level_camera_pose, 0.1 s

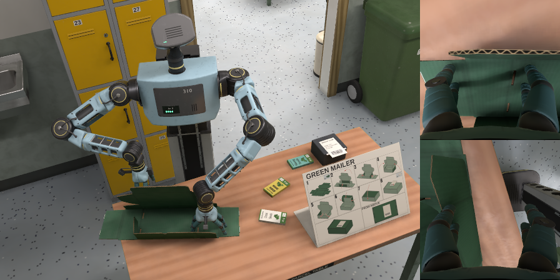R -381 1349 1254, 7 100 -1, 5 1 100, 112, tips 19 -66 131, 19 66 131, -19 66 131, -19 -67 131. L -119 1409 1075, 0 100 -1, -100 0 3, 112, tips 19 66 131, 19 -66 131, -19 -66 131, -19 67 131. Base. Camera 2223, -5 65 75, 100 8 0
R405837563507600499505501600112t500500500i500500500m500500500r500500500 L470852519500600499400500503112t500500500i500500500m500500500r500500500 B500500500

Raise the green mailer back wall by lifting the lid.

R405838564507600500504499600109t500506501i500491502m500492503r500507502 L471856519500600500400500504101t500494502i500510503m500510503r500491504
